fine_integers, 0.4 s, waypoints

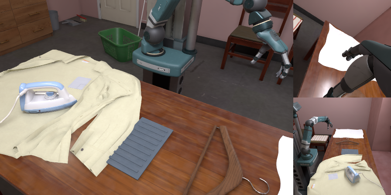R 264 590 262, -1 0 -100, 36 93 0, 96, tips 15 -12 123, 21 106 124, 4 106 125. Camera 1136 580 662, -70 -40 -59, -51 86 3
26376,58952,26181,-5709,-30829,-12,9600,1500,-1198,12309,2123,10560,12426,403,10630,12534

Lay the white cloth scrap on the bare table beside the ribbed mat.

26797,58014,25960,-5709,-30829,-12,7956,1500,2,12409,2122,9226,12537,403,9430,12534
